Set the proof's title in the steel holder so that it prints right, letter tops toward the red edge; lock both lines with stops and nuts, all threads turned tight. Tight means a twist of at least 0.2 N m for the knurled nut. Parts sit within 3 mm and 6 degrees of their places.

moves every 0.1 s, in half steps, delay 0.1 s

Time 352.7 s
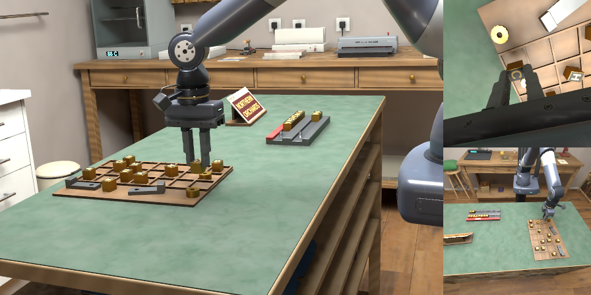C516 R485579520500600500407500536023e553470510

R557494586498434501500
R567496602497422499500
R571498607500418500500
R573498608500416500500
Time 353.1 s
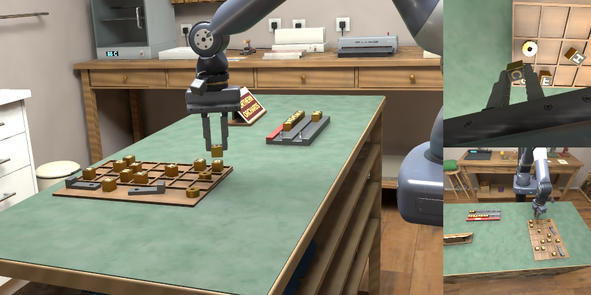C516 R497578539500600499401500485023e560466520

R573498606500416500500
R571498607500416500500
R572498604502416499500
R573498606502416499500
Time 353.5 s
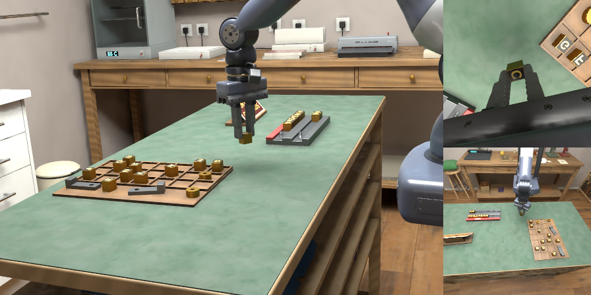C516 R513578563500600499429499430023e568465530

R571498607500416500500
R571500609500414500500
R571500607500414500500
R571498607500416500500
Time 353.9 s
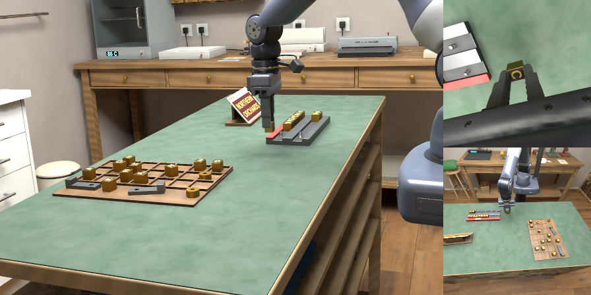C516 R528579586500600500484500401023e574466542

R573498606500416500500
R573498608503414501500
R571500607503414501500
R568500606502416499500
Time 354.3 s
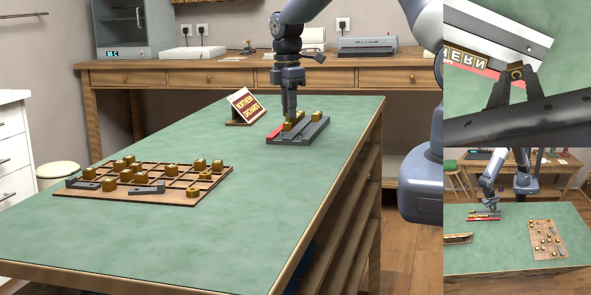C516 R542578607500600500538500408023e579470551

R566500598500422500500
R560500589500428500500
R548504572502442499500
R534506550502458499500
